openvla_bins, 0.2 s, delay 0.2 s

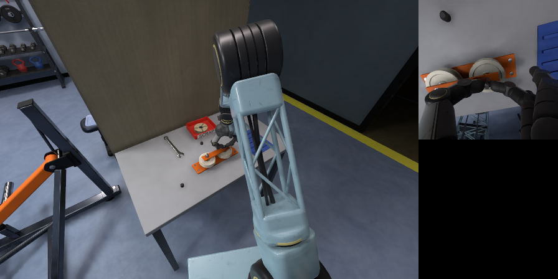R 88 40 1002, 0 73 69, 95 -21 22, 11, tips 0 -20 158, 30 95 176, 0 14 160, -30 96 175. Camera 788, 0 -73 -69

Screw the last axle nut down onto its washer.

128 128 128 128 128 129 17 128 126 128 128 128 128 128 130 129 128 128 128
